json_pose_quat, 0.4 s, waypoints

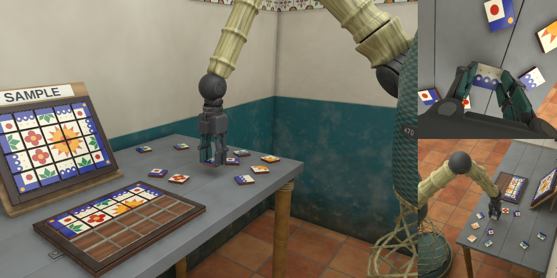R 625 -315 55, 0 0 -100, -69 72 0, 49. Base. Camera 723 670 410, -8 -96 -28, -100 9 -1
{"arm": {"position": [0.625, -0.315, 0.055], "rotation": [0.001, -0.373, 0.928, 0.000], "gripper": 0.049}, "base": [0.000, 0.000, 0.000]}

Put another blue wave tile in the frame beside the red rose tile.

{"arm": {"position": [0.719, -0.198, 0.075], "rotation": [0.007, -0.378, 0.926, -0.014], "gripper": 0.041}}
